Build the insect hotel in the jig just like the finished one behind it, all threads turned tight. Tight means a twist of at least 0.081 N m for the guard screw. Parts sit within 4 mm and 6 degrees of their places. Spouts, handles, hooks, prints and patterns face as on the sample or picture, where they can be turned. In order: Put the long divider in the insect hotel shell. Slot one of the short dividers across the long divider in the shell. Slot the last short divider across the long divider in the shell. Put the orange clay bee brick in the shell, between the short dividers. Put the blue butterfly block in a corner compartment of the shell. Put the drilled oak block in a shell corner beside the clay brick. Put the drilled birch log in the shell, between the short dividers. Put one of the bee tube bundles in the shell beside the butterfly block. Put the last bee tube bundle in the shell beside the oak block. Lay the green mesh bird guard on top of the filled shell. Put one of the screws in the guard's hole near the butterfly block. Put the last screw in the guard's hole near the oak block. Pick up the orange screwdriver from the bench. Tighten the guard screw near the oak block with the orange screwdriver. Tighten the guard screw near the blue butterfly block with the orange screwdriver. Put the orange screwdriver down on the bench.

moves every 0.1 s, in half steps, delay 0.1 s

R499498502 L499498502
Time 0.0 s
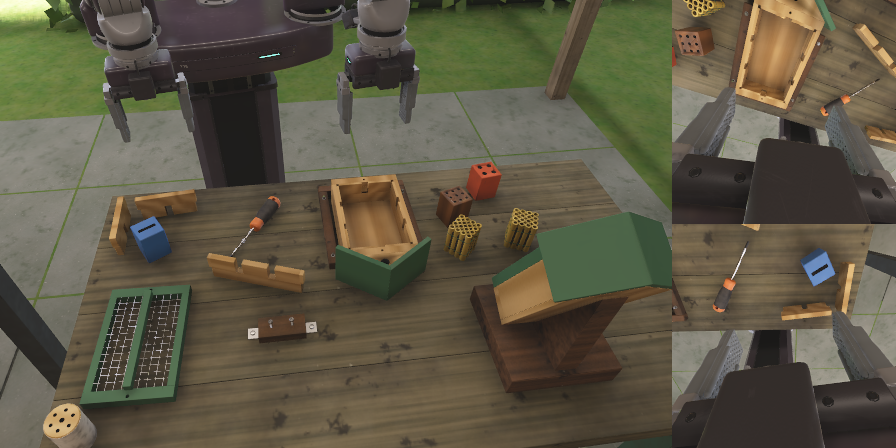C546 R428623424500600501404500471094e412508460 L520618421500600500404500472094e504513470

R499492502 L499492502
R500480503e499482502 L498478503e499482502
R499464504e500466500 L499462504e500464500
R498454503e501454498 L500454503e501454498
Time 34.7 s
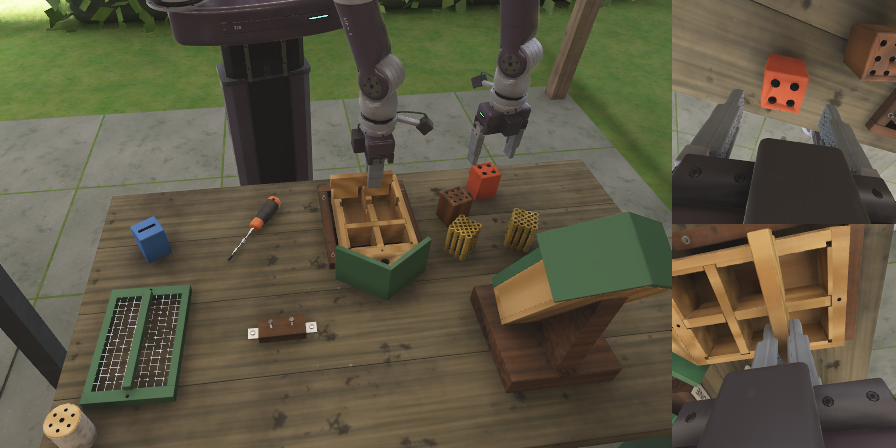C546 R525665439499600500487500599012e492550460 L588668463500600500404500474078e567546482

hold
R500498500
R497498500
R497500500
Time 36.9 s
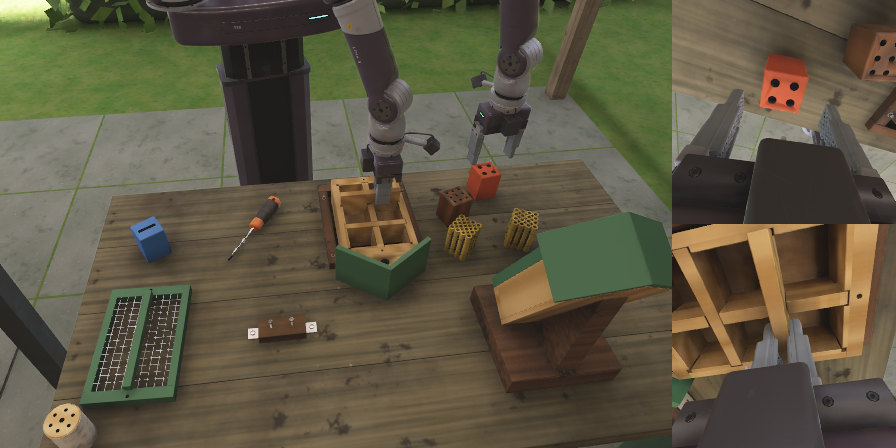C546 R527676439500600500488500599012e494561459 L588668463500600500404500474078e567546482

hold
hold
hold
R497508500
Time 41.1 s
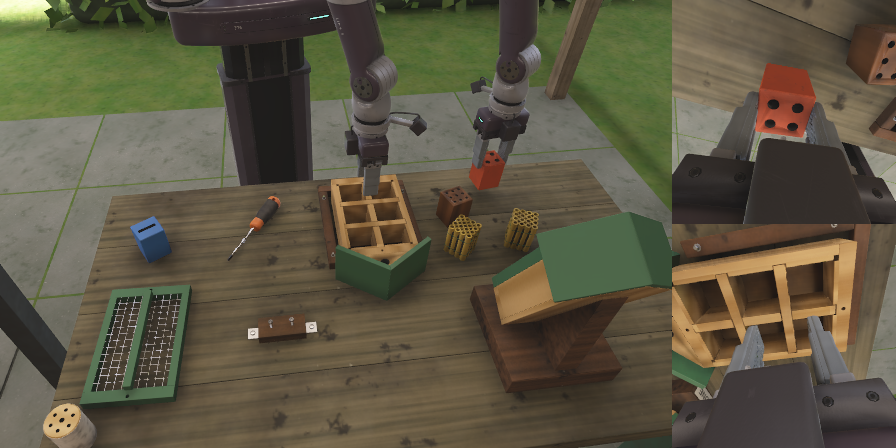C546 R514664436500600500482500598047e486543455 L588667463500600500403500474050e566543482

R387496481500486500500 L452444474500504500500
R387496481500486500508 L427466461500506500500
R388496480499486502500 L410482451500506500500
R390498481499484502506 L402490448500506500500
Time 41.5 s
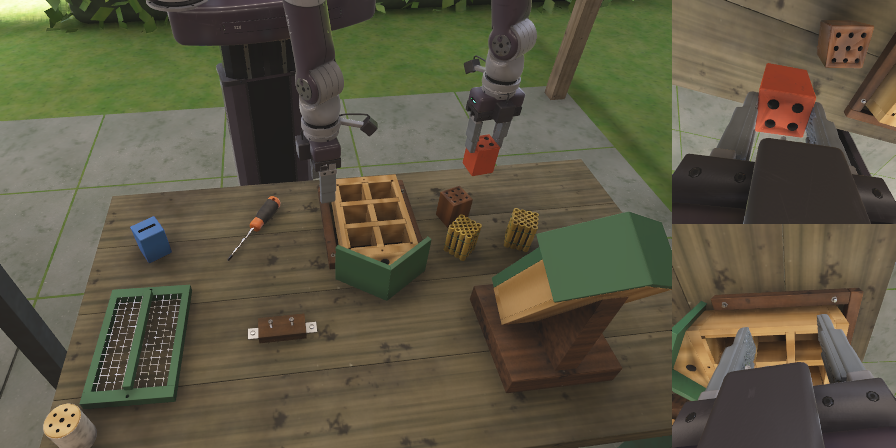C546 R491663432501600500472500596065e474538446 L577657457500600500403500477050e556535478

R389500482499486502500 L398494447500508500500
R386502483500486500505 L399496445499508502500
R387502481500486500500 L399498445499508502500
R388502480500486500500 L399502445499508502500
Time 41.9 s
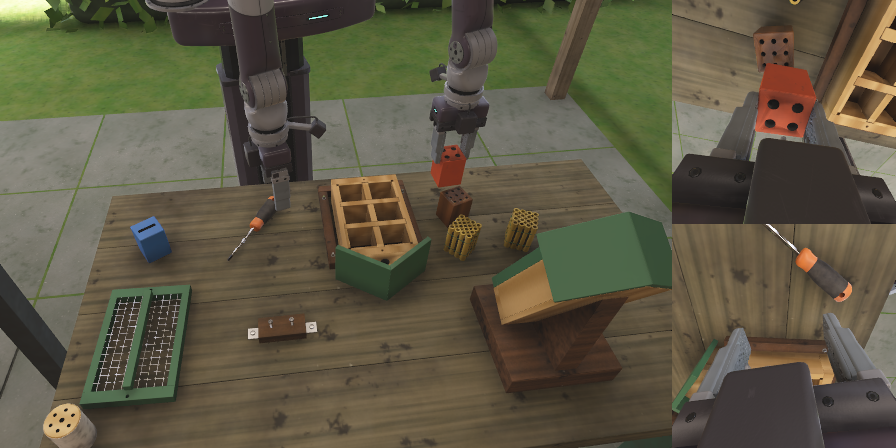C546 R468663428501600500462500592076e459536438 L556656445500600500402500482050e542534470

R389506482500486500500 L399504445499506502500
R387508484500486500500 L402506448499506502500
R389508482500486500500 L416512455499506502500
R388508480500486500500 L435516467500506500500
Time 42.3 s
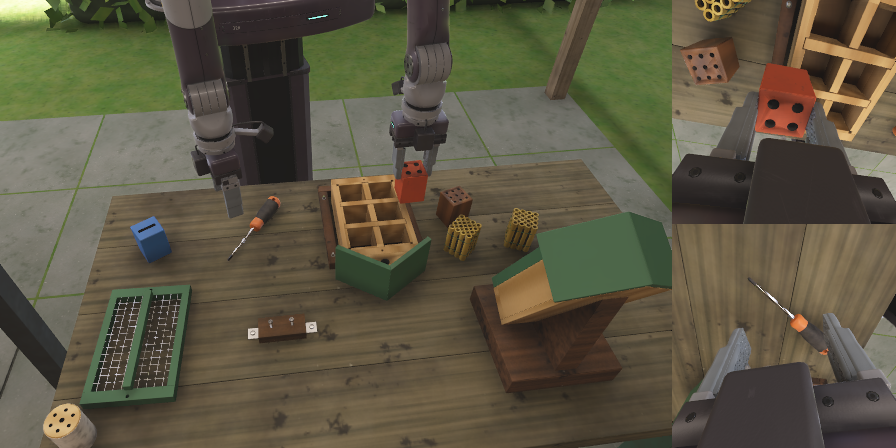C546 R445664425501600500453500588076e440537431 L536658434500600500401500487050e528537464

R389508478502486501500 L465510484
R391506476500486503500
R398504477499486502500 L499500502
R410504481499488502500
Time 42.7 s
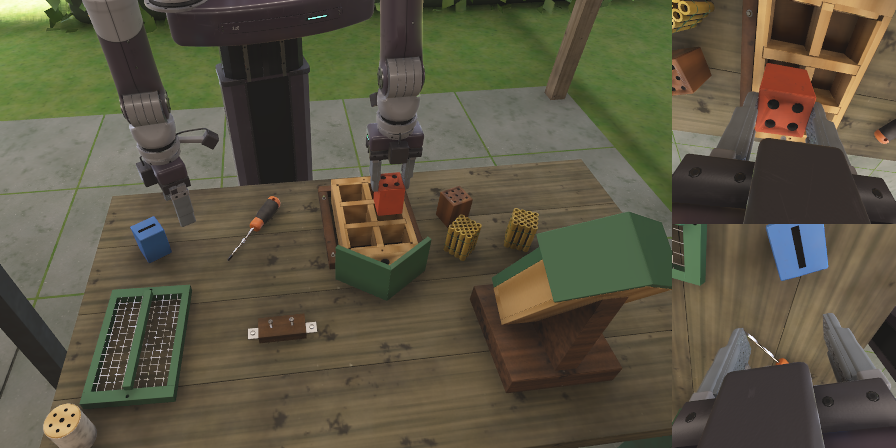C546 R422667421501600500444500583076e420540428 L530660431500600500401500489050e525539462

R435502484500492500500
R458500486500494500500
R480498490e491510538
Re505508541
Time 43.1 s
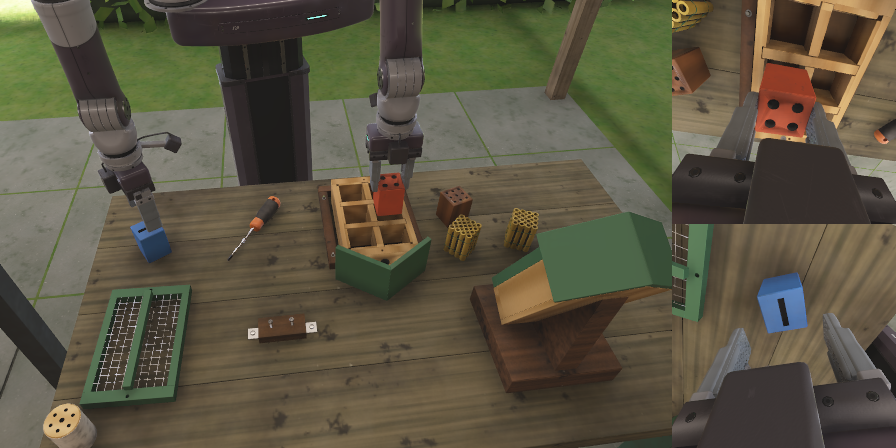C546 R410668419500600500439500579076e411541427 L529660431500600500401500489050e525540462

R500496497e507508540
Re507508540
Re506510539
Re506510539
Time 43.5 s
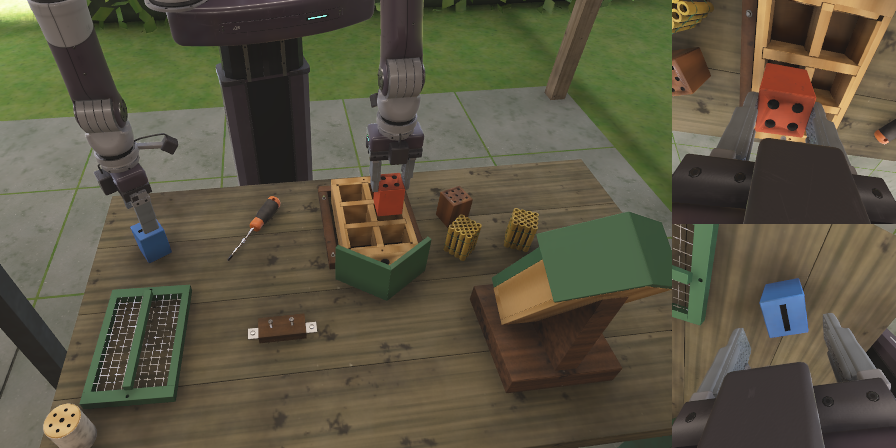C546 R410667418500600500439500579076e412541427 L530660431500600500401500489050e525539462

Re506510539 L503498502
Re506510539
Re506510539
Re506510539 L502496504
Re506510539
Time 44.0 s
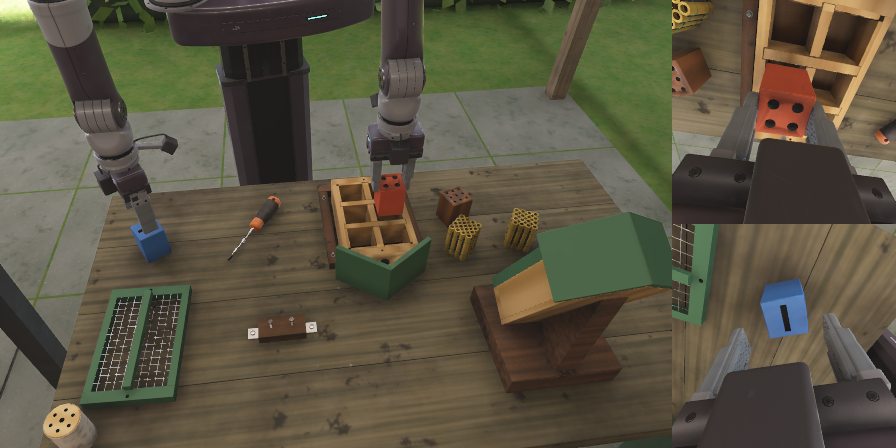C546 R410667418500600500439500579076e412541427 L530660431500600500401500489050e525539462

Re506510539
R500498503500500500500
hold
L500502503
L500506503499500502500
L502512504
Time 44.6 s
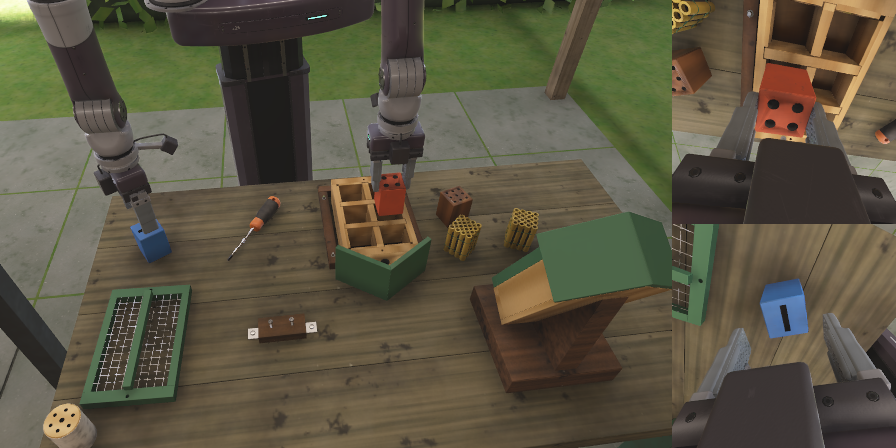C546 R410667418500600500439500579076e412541427 L530660431500600500401500489050e525540462

L503516502
L502526501
L500538503
L500548503
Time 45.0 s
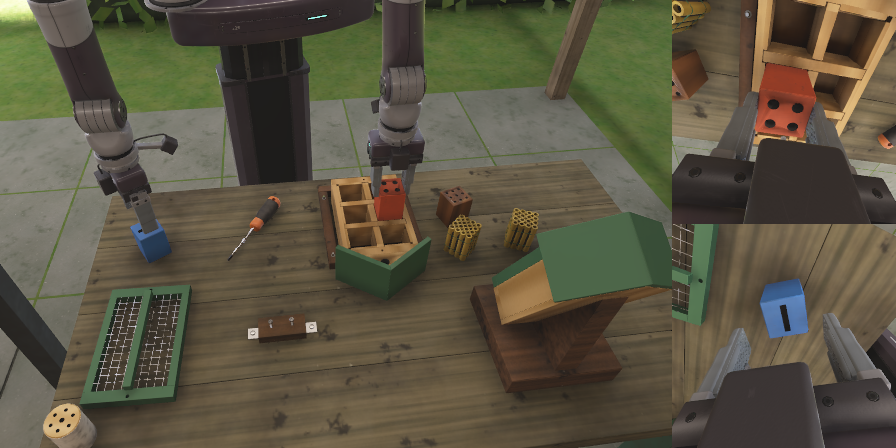C546 R410667418500600500439500579076e412541427 L530665431500600500401500489050e526545460

L502550501
L502544501
L500530503
L500516503
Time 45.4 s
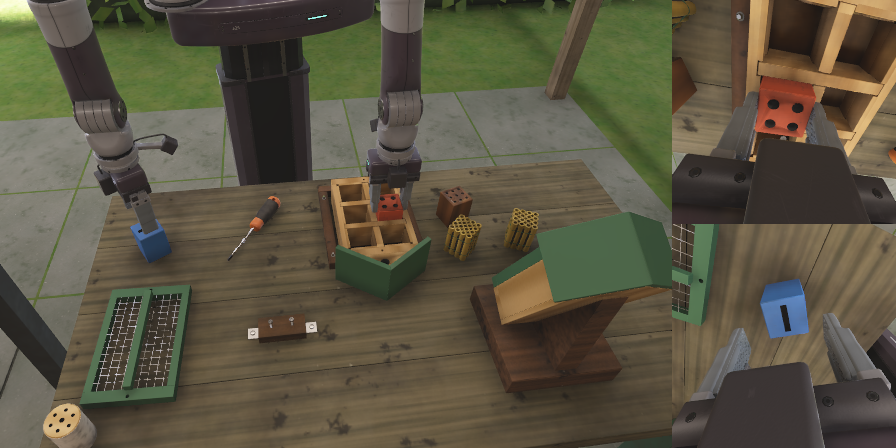C546 R410667418500600500439500579076e412541427 L530676431500600500401500489050e526554458

hold
hold
hold
L500502503500500500510
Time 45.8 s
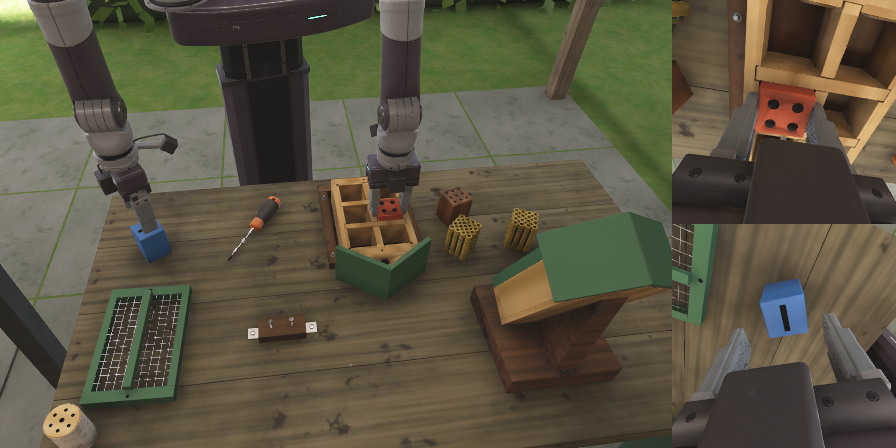C546 R410667418500600500439500579076e412541427 L530677431500600500401500489050e526555458

L500502503500500500505
hold
hold
R503500502 L500500503
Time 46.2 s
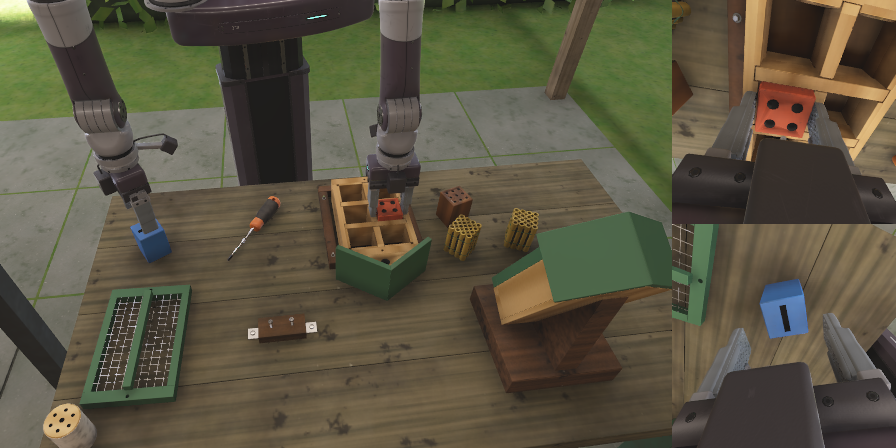C546 R410667418500600500439500579076e412541427 L530677431500600500401500489055e526555458

R503510502499500502500 L500492503
R504524505 L500480503
R502534507 L500460503
R501538506 L500442503
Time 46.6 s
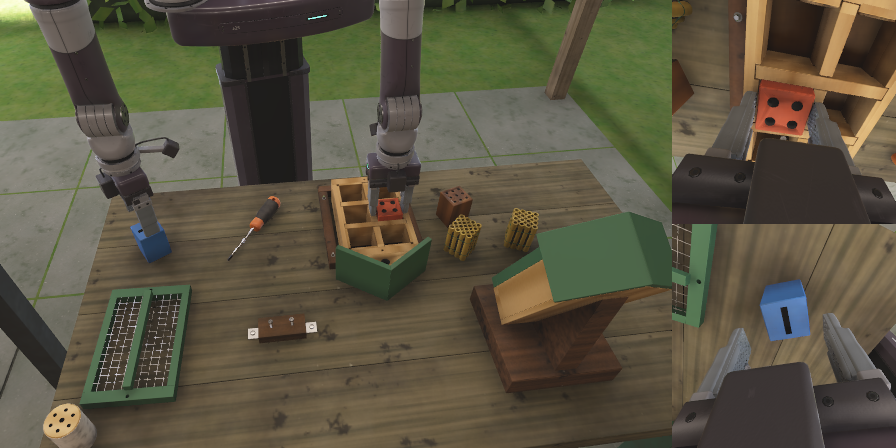C546 R411671418500600500439500579076e412545427 L530674431500600500401500489055e526551459

R499534504 L500444503
R500526503 L501460506
R500514503 L502480504
hold
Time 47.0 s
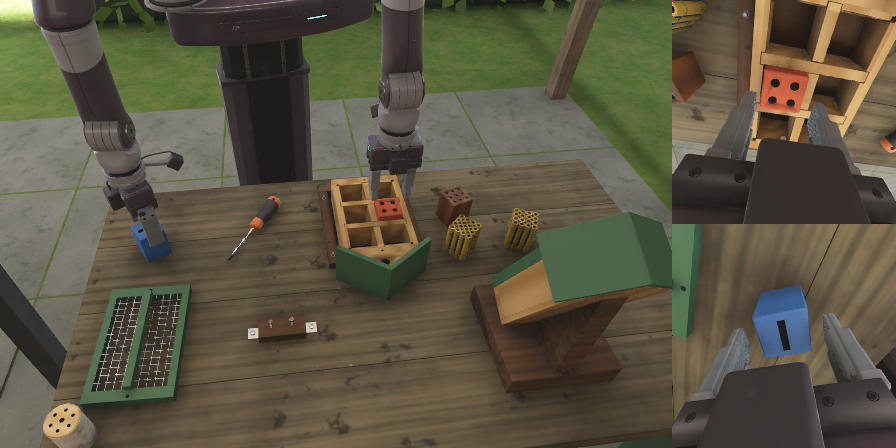C546 R410678419500600500439500579076e412551428 L530665431500600500401500489055e526544461

hold
R502498501500500500469
R502498501
hold
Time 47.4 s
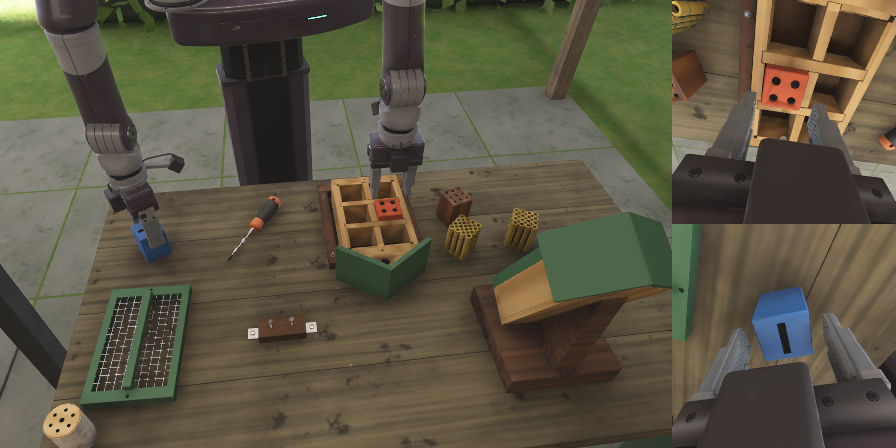C546 R410679419500600500439500579059e412552429 L530665431500600500401500489055e526543461

hold
L500498503
R500496503499500502495
hold
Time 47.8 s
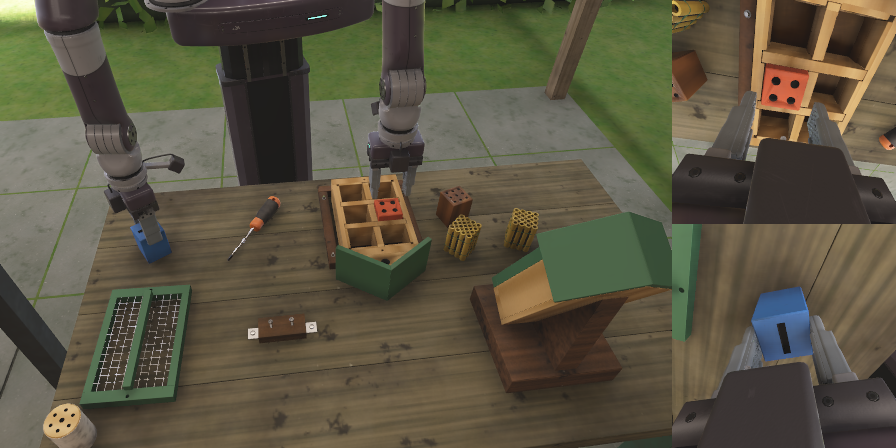C546 R410678419500600500439500579050e412552429 L530664431500600500401500489055e526543461

hold
R500498503500500500500
hold
hold
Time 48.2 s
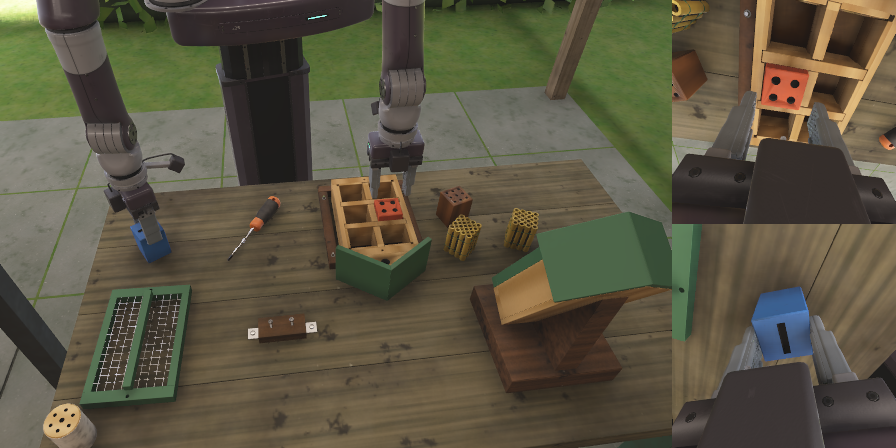C546 R410678419499600500439500579050e412552430 L530664431500600500401500489055e526543461

hold
hold
hold
R503496502
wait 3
R502484504 L514498505500496500505
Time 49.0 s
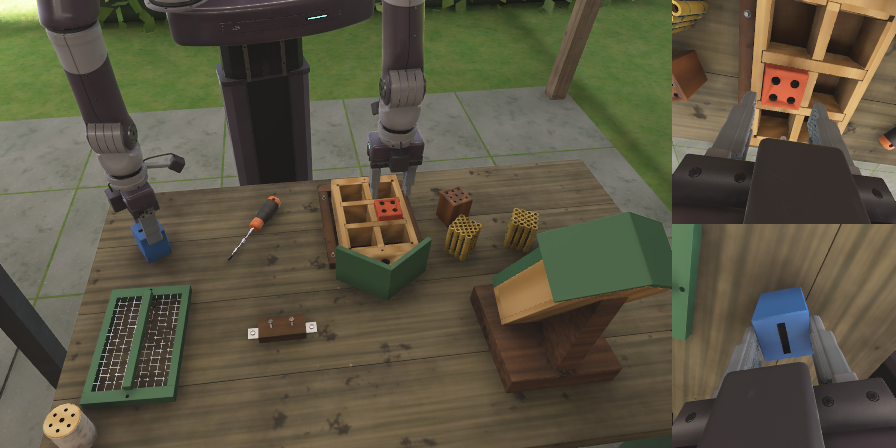C546 R411678419499600500439500579050e413552430 L530664431500600500401500489055e526543461

R502468504 L532500511500492500516
R502444504 L560500520500486500500
R502424504 L583502526500482500507
R504412505 L599504531500478500500
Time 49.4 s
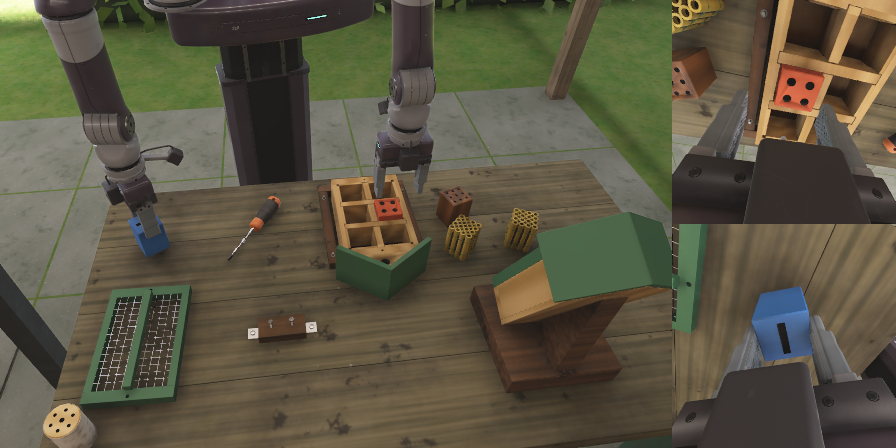C546 R411670419499600499439500579050e413541432 L539665433500600500402500482078e534543463

R508410503501498498500 L605508533500476500500
R523422502501494498500 L602510530500476500500
R544438500500488500500 L591512528498478499500
R574462497500480500500 L569508521500484497500
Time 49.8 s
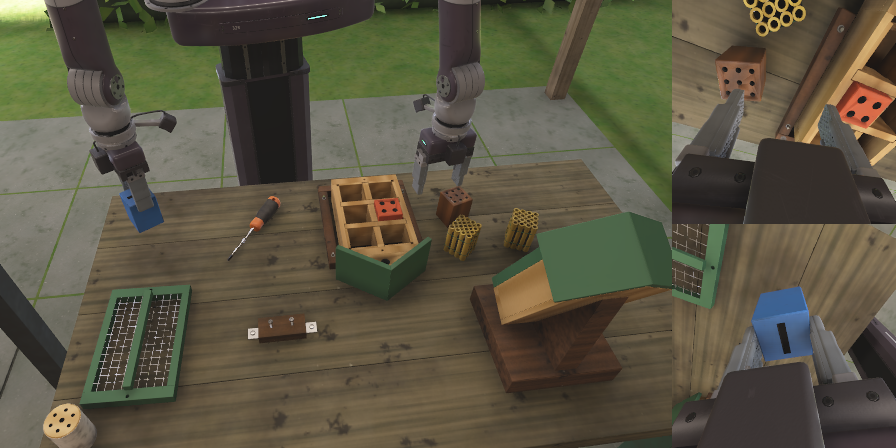C546 R414653419500600499436500577050e418527437 L560667439499600500406499466078e548546467

R597480497500472500500 L544506515501490498500
R611492498500468500500 L522502507
R614494497501468498500
R614494497500468497500
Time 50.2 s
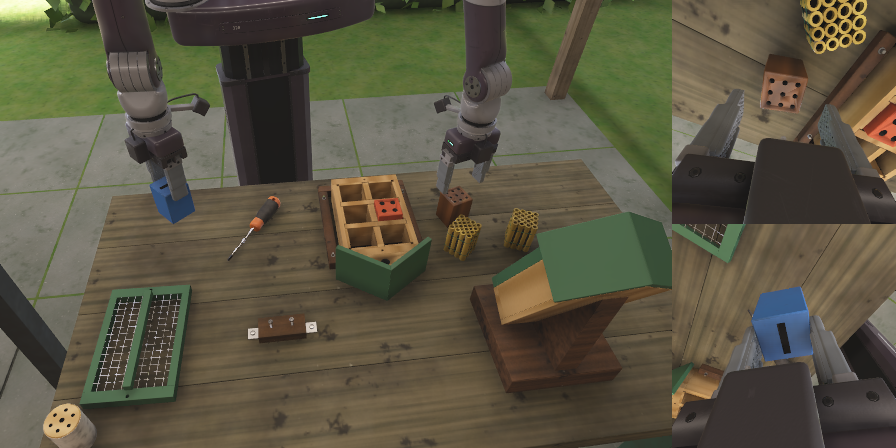C546 R434649418499600499423500563050e434525439 L568668441499600500408499460078e552548469

R613496499500468497500
R613498499501468498500 L498498503
R614498497501468498500
R615498496500468497500
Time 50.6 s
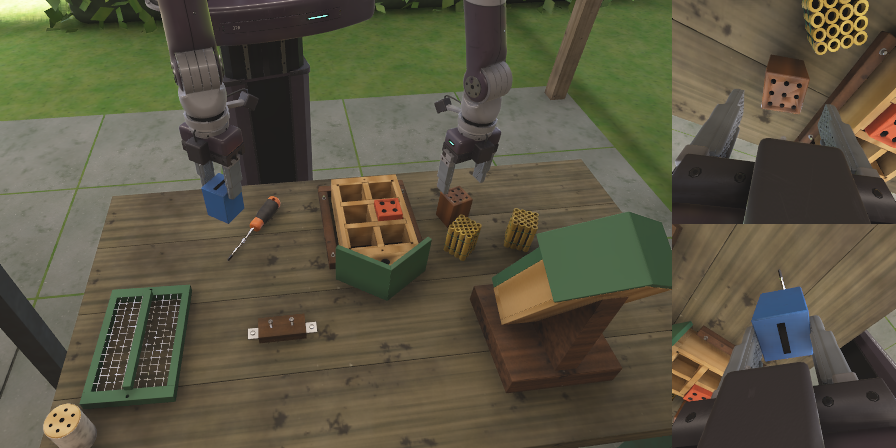C546 R457649417499600500410499544050e450527441 L568668442499600500408500460078e552548469

R615500496498468499500
R614502497498468499500
R614504497501468498500
R612504496501468498500
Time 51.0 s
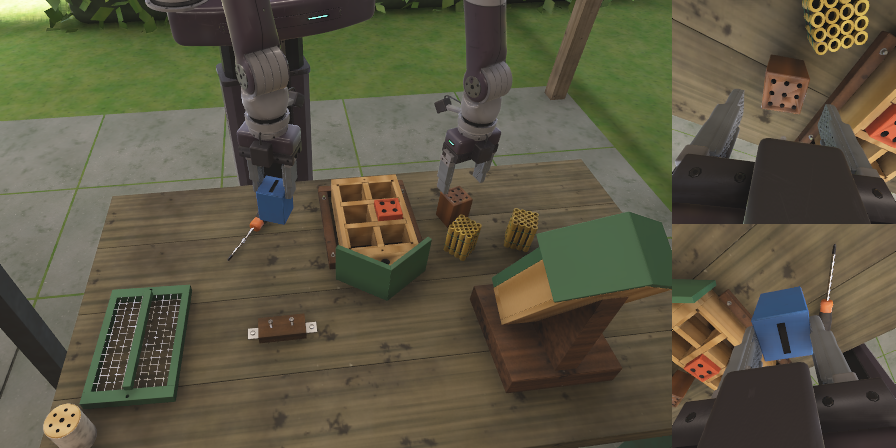C546 R481649416499600499402499522050e465531445 L568668441499600500408500460078e552548469

R612506496500468497500
R610508496500468497500
R604510497498470499500
R584522497498476499500
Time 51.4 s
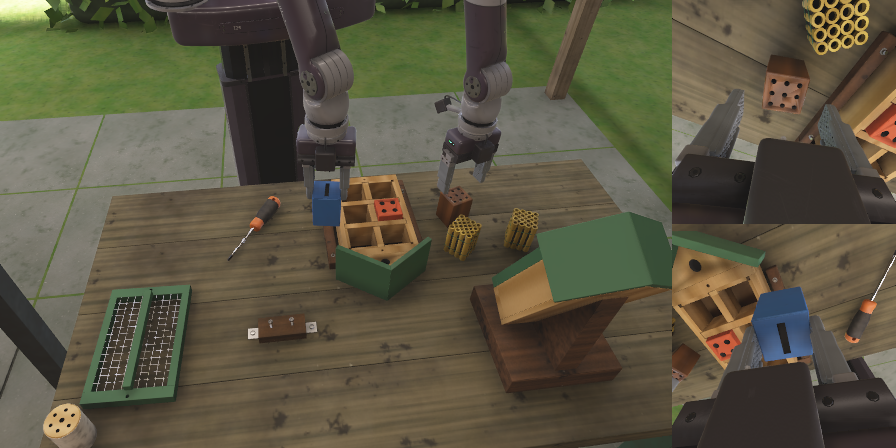C546 R505651415499600500400499499050e476541448 L568668441499600500408500460078e552548469

R561536498500482497500
R536538499500488497500
R516532499
R503518500
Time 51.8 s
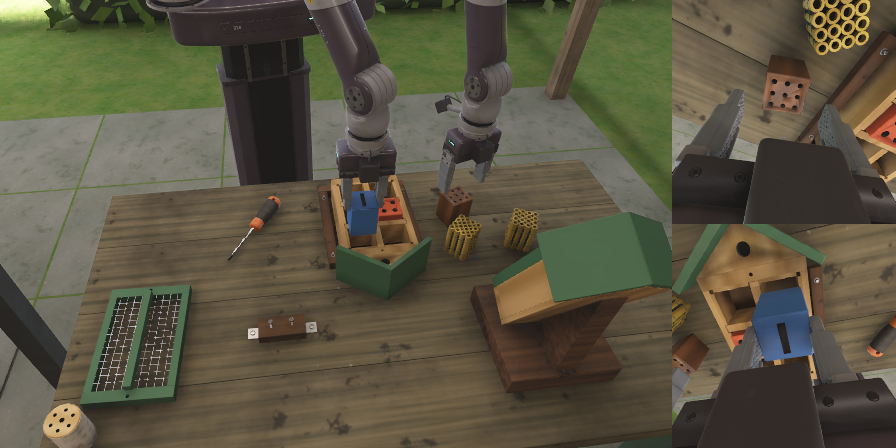C546 R516658414500600499401499488050e481551448 L568668441499600500408499460078e552548469

hold
hold
hold
hold
hold
